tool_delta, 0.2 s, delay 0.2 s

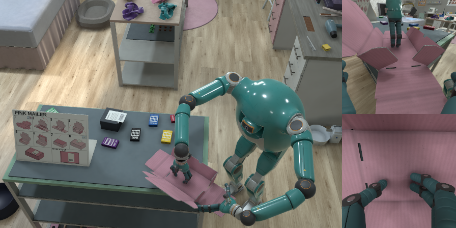R 57 1600 1032, 1 100 -1, 82 -1 -57, 44, tips 0 -32 144, 12 30 146, -12 29 146. L 209 1566 902, -63 34 69, 74 1 67, 126, tips 0 101 127, 12 -99 131, -12 -100 130. Base. Camera 2467, 0 73 68, 100 0 0

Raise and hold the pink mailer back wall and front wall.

R502500512499501500504t500500501i500502501m500503501 L493496514498500500500t500501499i500497498m500498498
